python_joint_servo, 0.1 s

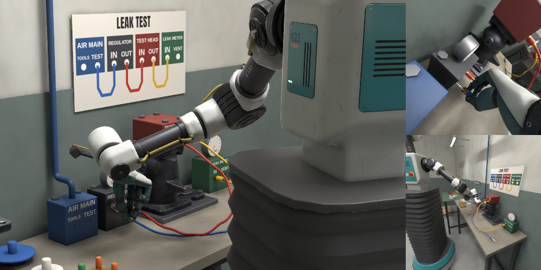R joints -20 54 88 31 -98 139, 184 -619 854, -1 1 -100, -75 -66 0, 6, tips 20 36 124, 26 60 127, 5 55 126, -10 43 56, -22 42 51. Torso joints 452. Base. Camera 564 889 1411, -35 -91 -22, -94 35 1
arm.servo_j([-0.342, 0.942, 1.537, 0.533, -1.710, 2.430])
arm.gripper.move(0.006)
arm.move_thumb(0.020, 0.036, 0.124)
arm.move_index(0.026, 0.060, 0.127)
arm.move_middle(0.005, 0.055, 0.126)
arm.move_ring(-0.010, 0.043, 0.056)
arm.move_little(-0.022, 0.042, 0.051)
torso.move(0.452)
base.move(0.000, 0.000, 0.000)

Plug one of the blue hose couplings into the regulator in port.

arm.servo_j([-0.338, 0.945, 1.532, 0.531, -1.706, 2.428])
arm.gripper.move(0.000)
arm.move_thumb(0.023, 0.084, 0.094)
arm.move_index(0.017, 0.028, 0.111)
arm.move_middle(0.005, 0.032, 0.110)
arm.move_little(-0.021, 0.041, 0.051)
